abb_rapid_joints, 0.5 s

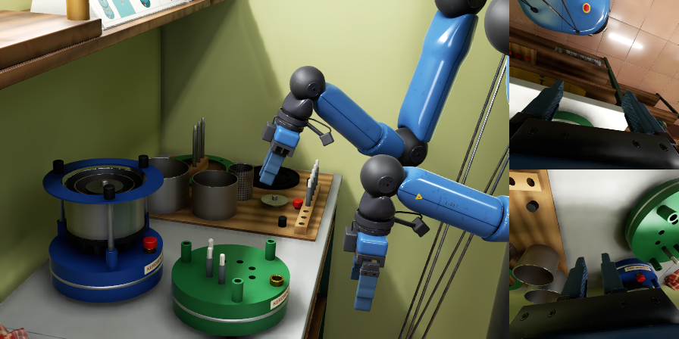R joints -26 8 120 -7 -110 17, 476 -51 196, 33 4 -94, -9 100 0, 26. L joints 6 -25 135 0 -106 -6, 281 235 100, 6 0 -100, 0 100 0, 94. Torso joints 731. Base. Camera 429 1271 719, 5 -93 -36, -100 -8 5
T_ROB_R: MoveAbsJ [-25.9,7.8,120.2,-6.8,-109.7,17.2], vmax, fine, tool0;
T_ROB_R: g_MoveTo 25.6;
T_ROB_L: MoveAbsJ [5.8,-25.4,135.0,0.3,-106.3,-5.9], vmax, fine, tool0;
T_ROB_L: g_MoveTo 94.0;
Set_torso [730.8];
Set_base [0.0,0.0,0.0];

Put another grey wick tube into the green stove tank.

T_ROB_R: MoveAbsJ [-9.7,-5.0,132.1,-1.9,-110.0,4.9], vmax, fine, tool0;
Set_base [-0.1,0.0,0.0];
